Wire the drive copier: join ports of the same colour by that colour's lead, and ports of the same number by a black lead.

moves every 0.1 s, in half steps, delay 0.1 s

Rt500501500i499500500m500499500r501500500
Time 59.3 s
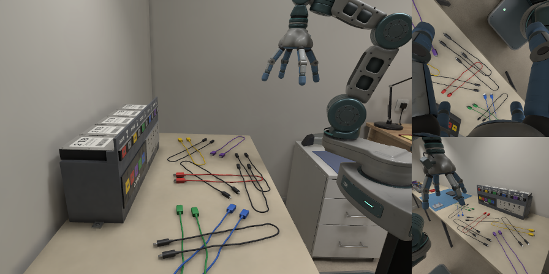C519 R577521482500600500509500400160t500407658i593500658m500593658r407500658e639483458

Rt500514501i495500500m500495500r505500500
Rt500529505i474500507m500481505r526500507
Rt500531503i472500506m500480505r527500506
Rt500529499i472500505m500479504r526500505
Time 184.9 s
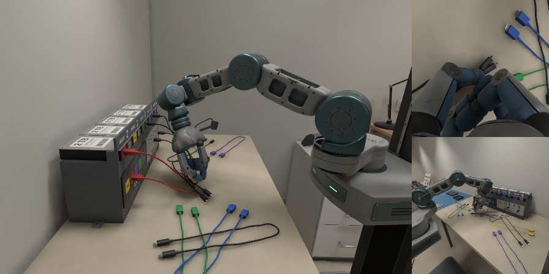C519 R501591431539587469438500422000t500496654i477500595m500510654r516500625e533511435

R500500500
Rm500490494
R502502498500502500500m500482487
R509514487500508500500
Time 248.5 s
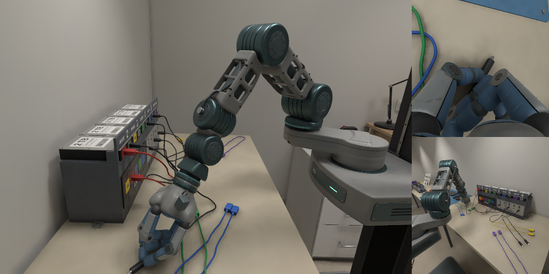C519 R475604358457576451425500566000t500494655i477500595m500509655r516500625e536496417

hold
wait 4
R501480506
R505456508
R509446509
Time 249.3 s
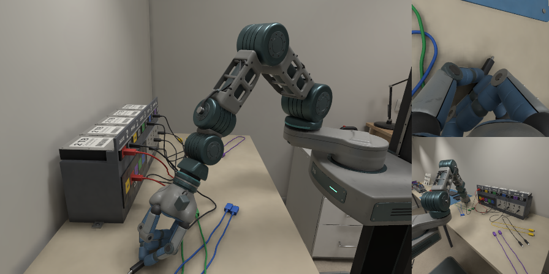C519 R475601359457577452425500566000t500495655i477500595m500509655r516500625e538493419

R509458509
R505478506
R502492502
hold
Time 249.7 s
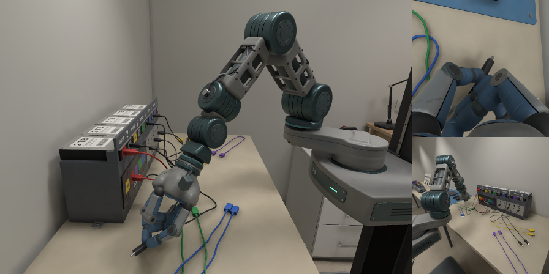C519 R477594360457577452425500566000t500495655i477500595m500509655r516500625e541489421

hold
R524478506498508500500
R547454512498516500500
R567434518500522502500
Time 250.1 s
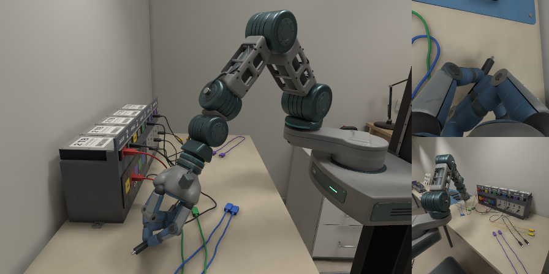C519 R480591361456576453427501569000t500495655i477500595m500509655r516500625e547485422

R570430522500524502500
R572428528500524500500
R569428534500526500500
R564428544500526500500
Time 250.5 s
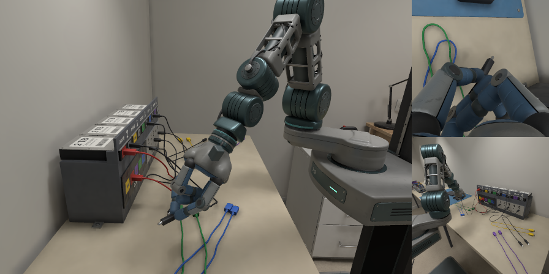C519 R494576367448576460440501580000t500495655i477500595m500509655r516500625e565473429

R560430553502526500500
R555434565502524500500
R548438570500524500500
R541442578500524500500e557498587
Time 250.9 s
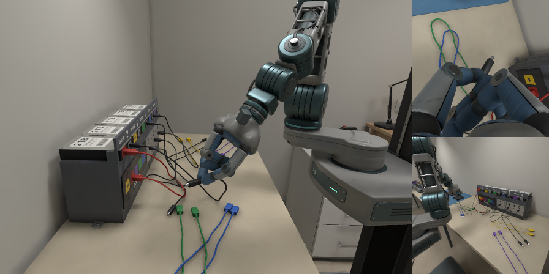C519 R507561379441575470455500589000t500495655i477500595m500509655r516500625e580468446

R535448585502522500500e555500583
R532454593502520500500
R526464595500520500500
R520478598500520500500e554504567
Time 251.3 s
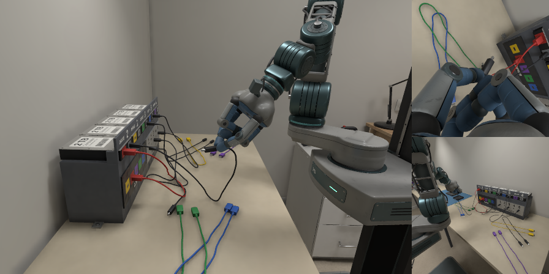C519 R514550397437575479470500595000t500495655i477500595m500509655r516500625e591469464

R517488606500520500500e564502554
R511500605502518500500e571500536
R503512603502516500500e573500518
R499522602500514500500e570498502
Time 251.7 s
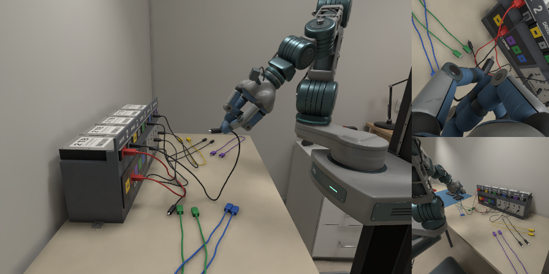C519 R517549419434574488483500599000t500495655i477500595m500509655r516500625e605469473

R499528602500514500500e561496491
R497530602500514500500e547496486
R493530602500514502500e534498483
R493532602500512502500e519500484
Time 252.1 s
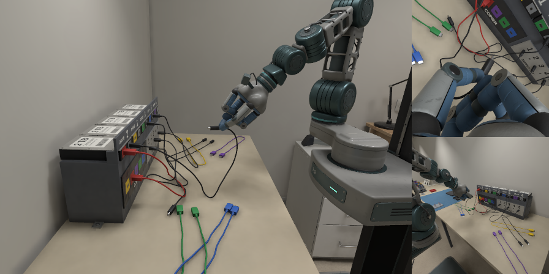C519 R516555441433574495493500600000t500495655i477500595m500509655r516500625e616469470

R491534600500512500500e501502486
R478540592500510500500
R463548583500508500500
R448558570500506500500
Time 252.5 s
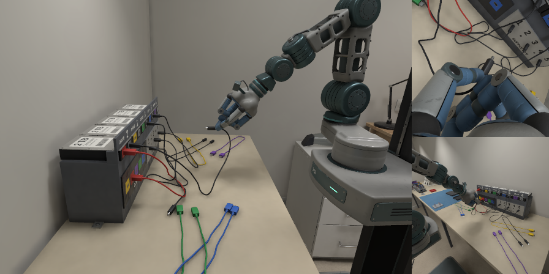C519 R513563462433574501501500600000t500495655i477500595m500509655r516500625e610469468

R437562555500504500500
R428560542
R423554531
R422542521
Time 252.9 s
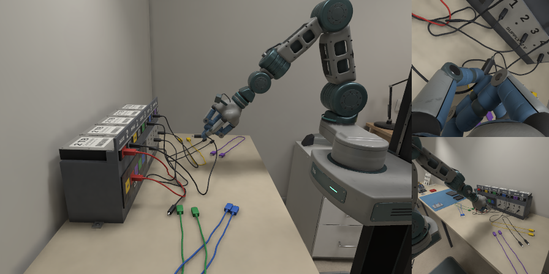C519 R499576474433574502503501600000t500495655i477500595m500509655r516500625e589475471

R423528513
R425516508
R429508504
R432502502
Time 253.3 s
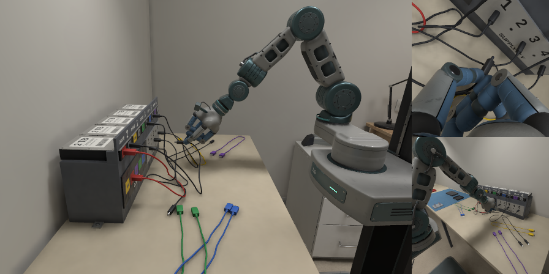C519 R483582477433574502503500600000t500495655i477500595m500509655r516500625e575481472

R434500500
R442502501
R452502500
R472500500
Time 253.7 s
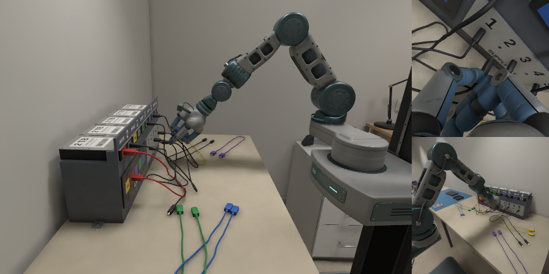C519 R470582478433574502503500600000t500495655i477500595m500509655r516500625e565485472

hold
hold
hold
R496504504500500502500
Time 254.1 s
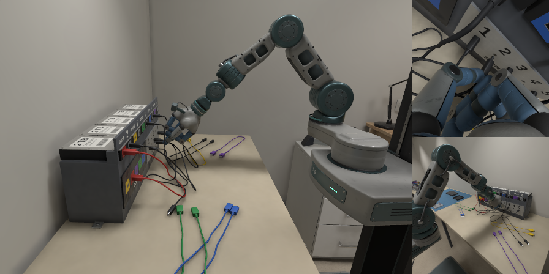C519 R468582477433574502503500600000t500495655i477500595m500509655r516500625e565485472

R489510507
R487510507
R488508503
R492504501
